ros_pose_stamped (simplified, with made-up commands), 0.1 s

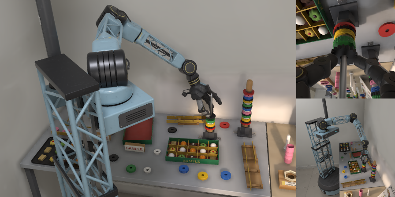R 698 165 936, 23 -40 -89, 87 49 1, 27, tips 0 -26 176, 30 94 176, 0 24 178, -30 95 176. Base. Camera -409 -1048 2009, 44 74 -51, 84 -54 -6
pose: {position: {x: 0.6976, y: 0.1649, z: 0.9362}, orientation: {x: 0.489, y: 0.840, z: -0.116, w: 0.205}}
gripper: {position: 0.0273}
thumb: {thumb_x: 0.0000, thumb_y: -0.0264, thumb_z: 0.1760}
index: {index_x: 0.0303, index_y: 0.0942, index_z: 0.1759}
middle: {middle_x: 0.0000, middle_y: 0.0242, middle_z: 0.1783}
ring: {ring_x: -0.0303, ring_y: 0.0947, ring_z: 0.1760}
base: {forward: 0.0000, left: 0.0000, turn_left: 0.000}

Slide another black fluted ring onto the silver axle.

pose: {position: {x: 0.6977, y: 0.1653, z: 0.9211}, orientation: {x: 0.489, y: 0.840, z: -0.114, w: 0.206}}
gripper: {position: 0.0122}
thumb: {thumb_x: 0.0000, thumb_y: -0.0172, thumb_z: 0.1731}
middle: {middle_x: 0.0000, middle_y: 0.0114, middle_z: 0.1737}
ring: {ring_x: -0.0303, ring_y: 0.0947, ring_z: 0.1761}
